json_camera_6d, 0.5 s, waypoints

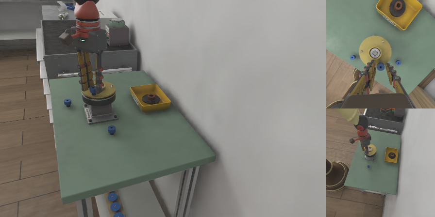R -224 -75 763, -9 84 53, 88 32 -35, 33. Camera 507, 9 -84 -54
{"arm": {"position": [-0.224, -0.075, 0.763], "rotation": [0.468, -0.440, 0.767, 0.880, 0.317, -0.355], "gripper": 0.033}}

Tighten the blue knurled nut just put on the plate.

{"arm": {"position": [-0.223, -0.075, 0.763], "rotation": [-0.580, -0.479, 0.659, 0.810, -0.253, 0.529], "gripper": 0.033}}
